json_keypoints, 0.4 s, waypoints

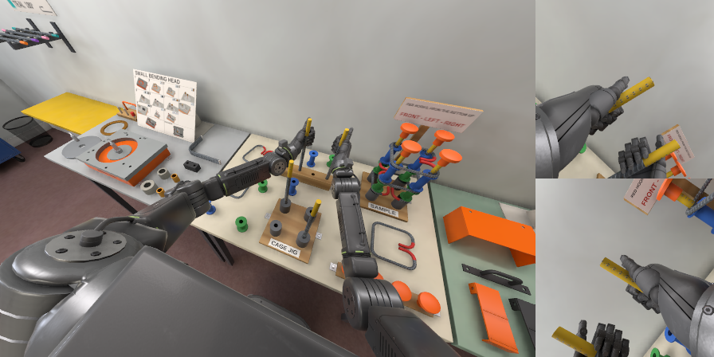R 691 32 246, 52 82 23, 84 -54 0, 0, tips 54 81 66, 18 41 61, 4 41 58, -10 38 53, -24 37 50. L 683 65 247, 38 -90 24, -92 -39 0, 0, tips 54 -81 66, 18 -40 61, 4 -41 57, -10 -38 54, -24 -37 50. Base. Camera 128 31 643, 58 25 -78, 40 -92 0
{"right": {"points": [628.0, -66.3, 218.1, 682.2, 37.6, 245.8, 699.1, 26.9, 245.8], "thumb": [54.3, 81.1, 66.1], "index": [18.4, 40.7, 60.8], "middle": [4.0, 40.6, 57.5], "ring": [-10.3, 37.8, 53.3], "little": [-24.4, 37.0, 49.6]}, "left": {"points": [637.3, 172.7, 218.9, 673.5, 61.4, 247.3, 691.9, 69.1, 247.3], "thumb": [54.4, -81.0, 66.1], "index": [18.4, -40.3, 60.6], "middle": [4.3, -40.8, 57.5], "ring": [-10.0, -38.2, 53.5], "little": [-24.4, -37.0, 49.7]}, "base": [0.0, 0.0, 0.000]}

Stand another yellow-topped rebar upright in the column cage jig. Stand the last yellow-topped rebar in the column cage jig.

{"right": {"points": [616.3, -66.0, 264.9, 665.3, 40.6, 292.2, 682.7, 30.7, 292.4], "thumb": [53.5, 80.6, 67.0], "index": [19.0, 40.5, 56.7], "middle": [4.0, 40.3, 52.2], "ring": [-10.3, 38.3, 49.3], "little": [-24.4, 37.0, 47.5]}, "left": {"points": [596.7, 199.6, 290.4, 622.1, 85.1, 317.7, 641.1, 91.1, 317.9], "thumb": [53.6, -81.0, 66.2], "index": [19.0, -39.4, 55.7], "middle": [4.3, -40.5, 52.2], "ring": [-10.0, -38.4, 49.1], "little": [-24.5, -37.0, 47.6]}, "base": [0.0, 0.1, 0.000]}
